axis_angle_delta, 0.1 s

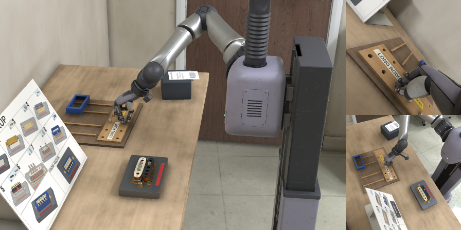R 469 -166 882, 0 0 -100, 100 -2 0, 1, tips 12 31 105, 20 43 106, 5 46 105, -9 34 52. Base. Camera 120 1548 1809, 9 -88 -46, -99 -11 1

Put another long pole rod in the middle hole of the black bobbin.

position: 0.0 0.0 0.0; gripper: 0.0; thumb: 0.1 0.6 -0.2; index: 0.0 0.1 -0.1; middle: 0.0 -0.2 -0.1; ring: 0.0 0.1 -0.1
base: 0.0 0.0 0.0
